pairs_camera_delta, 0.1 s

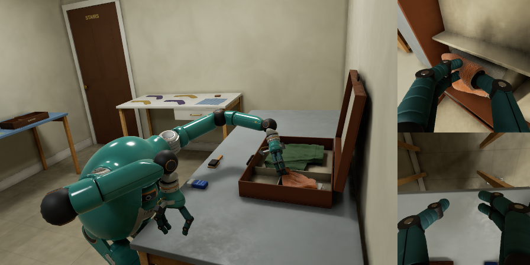R -74 309 931, 10 95 31, -92 -4 40, 47, tips 0 -33 145, 12 31 147, -12 32 147. L 380 179 1320, 16 90 -39, 49 27 83, 2, tips 0 10 146, 12 -10 147, -12 -10 148. Base. Camera 1506, -10 -94 -31

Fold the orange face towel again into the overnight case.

R: position x=+0 y=+0 z=+0 grip=+1 thumb thumb_x=+0 thumb_y=+0 thumb_z=+0 index index_x=+0 index_y=+0 index_z=+0 middle middle_x=+0 middle_y=+0 middle_z=+0 | L: position x=-6 y=-5 z=+1 grip=-2 thumb thumb_x=+0 thumb_y=-1 thumb_z=+0 index index_x=+0 index_y=+2 index_z=+0 middle middle_x=+0 middle_y=+2 middle_z=-1 | base forward=+0 left=+0 turn_left=+0.0
